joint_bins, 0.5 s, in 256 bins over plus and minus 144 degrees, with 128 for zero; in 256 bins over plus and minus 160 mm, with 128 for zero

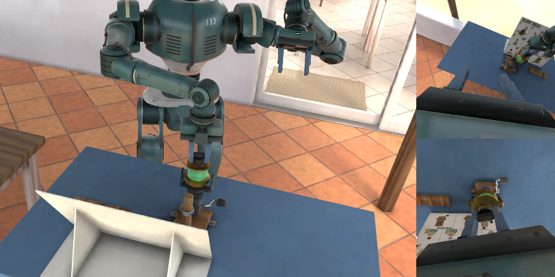R joints 92 9 -90 60 -88 91 -119, 564 -39 241, -1 0 -100, 18 98 0, 32. L joints 60 70 -17 137 -98 95 41, 399 267 435, 69 -18 -70, -25 -97 -1, 68. Torso joints 480. Base. Camera 1524 -260 970, -81 20 -56, 19 98 9

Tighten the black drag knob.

128 128 127 128 128 127 184 0 126 129 128 129 128 127 128 158 133 128 128 128
